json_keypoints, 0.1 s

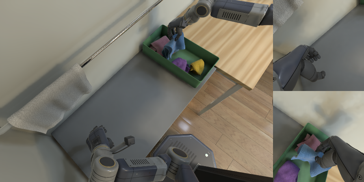R 570 -390 136, -17 5 -99, 99 0 -17, 6, tips 12 39 123, 21 59 125, 4 61 125, -13 56 121, -28 57 109. L 462 216 129, -2 -10 -100, -98 18 0, 45, tips 15 -17 124, 21 -77 125, 4 -77 125, -12 -77 122, -28 -80 109. Camera 315 171 775, 28 -28 -92, -74 -67 -3
{"right": {"points": [589.7, -395.9, 254.2, 557.1, -390.1, 138.1, 582.7, -390.0, 133.8], "thumb": [12.3, 39.1, 122.7], "index": [20.9, 59.2, 125.2], "middle": [4.0, 60.9, 124.9], "ring": [-12.8, 55.7, 121.4], "little": [-27.7, 57.0, 109.2]}, "left": {"points": [464.4, 227.2, 248.7, 429.9, 221.2, 129.4, 493.9, 209.8, 129.2], "thumb": [15.0, -17.2, 124.3], "index": [20.8, -77.1, 125.3], "middle": [4.1, -77.3, 125.5], "ring": [-12.4, -77.3, 121.8], "little": [-27.7, -79.8, 109.2]}}

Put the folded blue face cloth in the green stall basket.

{"right": {"points": [603.5, -396.3, 243.1, 570.8, -390.5, 127.4, 590.5, -390.6, 123.5], "thumb": [16.6, 51.8, 118.6], "index": [20.3, 50.6, 122.2], "middle": [4.3, 56.6, 123.3], "ring": [-12.7, 55.1, 121.1], "little": [-27.7, 57.6, 109.2]}, "left": {"points": [464.5, 227.4, 248.6, 430.1, 221.3, 129.3, 493.8, 209.8, 129.1], "thumb": [15.1, -16.9, 124.3], "index": [21.0, -77.3, 125.3], "middle": [4.0, -77.9, 125.6], "ring": [-12.4, -77.5, 121.7], "little": [-27.6, -80.2, 109.2]}}
